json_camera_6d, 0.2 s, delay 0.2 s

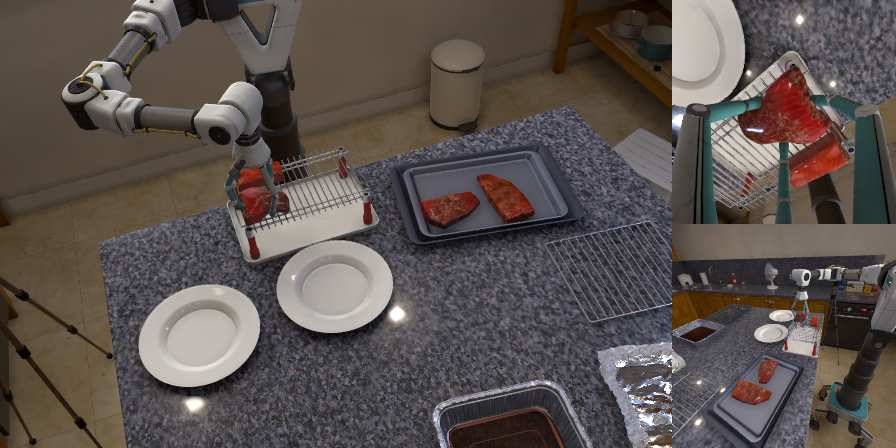R -175 -46 1611, 8 69 72, -66 -51 55, 66, tips 0 -37 199, 36 21 200, -34 20 199. Base. Camera 1258, -7 -68 -73
{"arm": {"position": [-0.175, -0.046, 1.611], "rotation": [-0.749, 0.520, -0.412, -0.658, -0.509, 0.554], "gripper": 0.066, "thumb": [0.000, -0.037, 0.199], "index": [0.036, 0.021, 0.200], "middle": [-0.034, 0.020, 0.199]}, "base": [0.000, 0.000, 0.000]}

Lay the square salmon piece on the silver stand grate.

{"arm": {"position": [-0.175, -0.042, 1.617], "rotation": [-0.749, 0.521, -0.410, -0.659, -0.513, 0.550], "gripper": 0.059, "thumb": [0.000, -0.034, 0.199], "index": [0.032, 0.018, 0.199], "middle": [-0.031, 0.018, 0.199]}, "base": [0.000, 0.000, 0.000]}
